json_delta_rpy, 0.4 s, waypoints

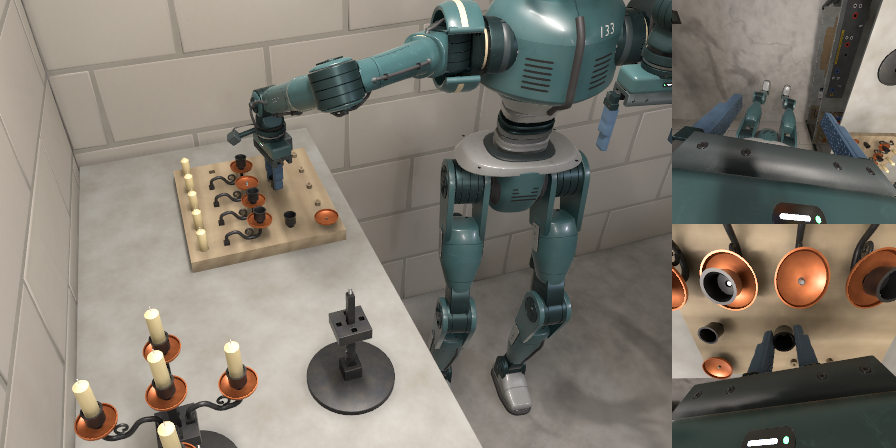R 7 -602 945, -1 -1 -100, -91 -41 1, 27. L 417 -4 1257, 0 0 -100, 0 -100 0, 110. Base. Camera 1214 -563 1780, -77 7 -63, 10 99 -2

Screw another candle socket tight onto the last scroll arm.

{"right": {"position": {"x": -8.8, "y": -34.3, "z": 43.4}, "rotation": {"roll": -1.3, "pitch": 1.2, "yaw": 37.4}, "grip": 0.00}, "left": {"position": {"x": 0.0, "y": 0.1, "z": 0.0}}}
